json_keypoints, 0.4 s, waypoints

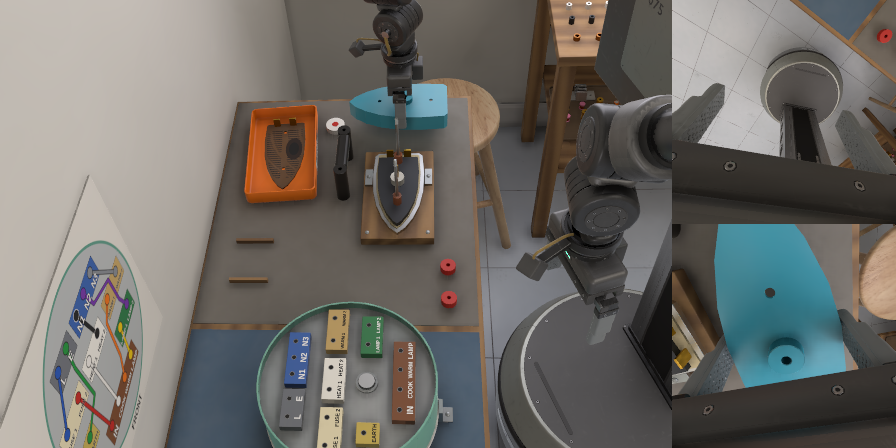R 371 -457 822, 0 1 -100, -33 -94 -1, 96. L 348 201 1052, 0 0 -100, 0 -100 0, 110. Base. Camera 712 675 1930, -9 -62 -78, -96 27 -10
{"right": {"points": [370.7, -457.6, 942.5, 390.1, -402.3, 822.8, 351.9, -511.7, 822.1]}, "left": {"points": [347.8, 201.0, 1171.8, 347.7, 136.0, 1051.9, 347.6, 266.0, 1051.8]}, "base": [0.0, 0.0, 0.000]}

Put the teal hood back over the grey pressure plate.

{"right": {"points": [376.7, -439.0, 1041.0, 375.0, -387.2, 921.0, 379.6, -490.7, 921.0]}, "left": {"points": [347.4, 201.6, 1172.0, 347.3, 136.5, 1052.1, 347.3, 266.5, 1052.0]}, "base": [-0.2, 0.0, 0.000]}
